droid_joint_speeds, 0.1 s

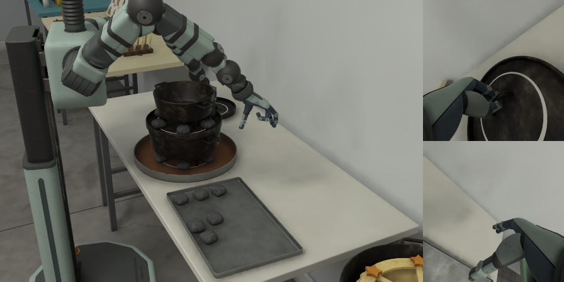R joints 145 24 4 103 11 -4 -23, 572 -297 1024, 0 -1 -100, 100 0 0, 81, tips 12 -10 103, 20 88 105, 5 89 105, -9 34 56. L joints 97 20 2 67 20 4 22, 581 445 773, -1 0 -100, -66 -75 1, 0, tips 14 -37 103, 20 -44 105, 5 -40 104, -8 -34 53. Torso joints 757. Base. Camera 160 -1599 1675, 18 87 -46, 98 -20 0

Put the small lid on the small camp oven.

[0.03, 0.02, -0.01, 0.04, 0.00, 0.02, -0.01, 0.00, 0.000, 0.000, 0.000, 0.000, 0.000, 0.000, 0.000, 0.000, 0.000, 0.000, 0.000, 0.000, 0.39, 0.04, -0.06, 0.43, 0.06, 0.08, -0.03, 1.00, 0.000, 0.000, 0.000, 0.000, 0.000, 0.000, 0.000, 0.000, 0.000, 0.000, 0.000, 0.000, 0.001, 0.000, 0.000, 0.00]
